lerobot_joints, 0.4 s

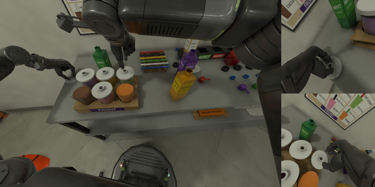R joints 123 -3 -86 88 75 -88 82, 476 154 180, 0 0 -100, 99 17 0, 37, tips 15 20 124, 24 73 126, 6 73 125, -10 40 66, -22 39 60. L joints 65 87 -53 88 102 -56 -24, 497 519 24, 0 0 -100, -94 34 0, 16, tips 14 -24 124, 23 -54 126, 6 -56 125, -10 -40 62, -21 -39 56. Torso joints 162. Base. Head 10 45. Camera 168 18 428, 54 12 -83, 17 -98 -3
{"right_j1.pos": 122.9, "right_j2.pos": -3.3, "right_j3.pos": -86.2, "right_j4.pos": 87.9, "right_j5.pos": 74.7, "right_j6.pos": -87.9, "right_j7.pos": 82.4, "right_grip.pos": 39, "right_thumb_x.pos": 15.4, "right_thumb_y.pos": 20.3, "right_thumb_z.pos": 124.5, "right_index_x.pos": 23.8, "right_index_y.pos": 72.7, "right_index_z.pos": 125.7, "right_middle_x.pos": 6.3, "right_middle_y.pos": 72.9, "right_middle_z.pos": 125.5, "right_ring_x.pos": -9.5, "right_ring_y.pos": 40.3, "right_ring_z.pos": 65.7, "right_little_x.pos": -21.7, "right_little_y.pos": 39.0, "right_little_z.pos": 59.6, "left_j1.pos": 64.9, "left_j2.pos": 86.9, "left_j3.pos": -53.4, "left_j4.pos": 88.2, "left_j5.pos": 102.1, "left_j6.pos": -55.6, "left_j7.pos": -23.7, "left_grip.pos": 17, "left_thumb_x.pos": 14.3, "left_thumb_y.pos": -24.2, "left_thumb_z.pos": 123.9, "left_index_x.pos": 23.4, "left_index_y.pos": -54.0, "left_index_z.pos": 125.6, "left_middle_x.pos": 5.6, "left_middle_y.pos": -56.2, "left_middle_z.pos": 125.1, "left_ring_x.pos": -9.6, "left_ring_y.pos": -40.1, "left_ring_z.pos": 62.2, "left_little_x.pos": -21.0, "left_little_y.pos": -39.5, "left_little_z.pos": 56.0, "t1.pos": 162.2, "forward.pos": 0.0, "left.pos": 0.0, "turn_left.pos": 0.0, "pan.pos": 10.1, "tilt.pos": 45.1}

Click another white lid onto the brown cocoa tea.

{"right_j1.pos": 122.9, "right_j2.pos": -3.2, "right_j3.pos": -86.2, "right_j4.pos": 88.0, "right_j5.pos": 74.7, "right_j6.pos": -87.9, "right_j7.pos": 82.5, "right_grip.pos": 39, "right_thumb_x.pos": 15.4, "right_thumb_y.pos": 20.5, "right_thumb_z.pos": 124.5, "right_index_x.pos": 23.9, "right_index_y.pos": 72.7, "right_index_z.pos": 125.8, "right_middle_x.pos": 6.3, "right_middle_y.pos": 73.4, "right_middle_z.pos": 125.5, "right_ring_x.pos": -9.6, "right_ring_y.pos": 40.3, "right_ring_z.pos": 65.8, "right_little_x.pos": -21.6, "right_little_y.pos": 39.1, "right_little_z.pos": 59.7, "left_j1.pos": 69.3, "left_j2.pos": 88.7, "left_j3.pos": -48.6, "left_j4.pos": 91.7, "left_j5.pos": 103.2, "left_j6.pos": -65.0, "left_j7.pos": -22.7, "left_grip.pos": 1, "left_thumb_x.pos": 16.1, "left_thumb_y.pos": -42.7, "left_thumb_z.pos": 120.0, "left_index_x.pos": 21.4, "left_index_y.pos": -44.5, "left_index_z.pos": 121.8, "left_middle_x.pos": 5.4, "left_middle_y.pos": -48.4, "left_middle_z.pos": 121.3, "left_ring_x.pos": -9.5, "left_ring_y.pos": -41.0, "left_ring_z.pos": 57.3, "left_little_x.pos": -21.3, "left_little_y.pos": -40.8, "left_little_z.pos": 52.7, "t1.pos": 162.2, "forward.pos": 0.0, "left.pos": -0.1, "turn_left.pos": 0.0, "pan.pos": 10.0, "tilt.pos": 45.1}
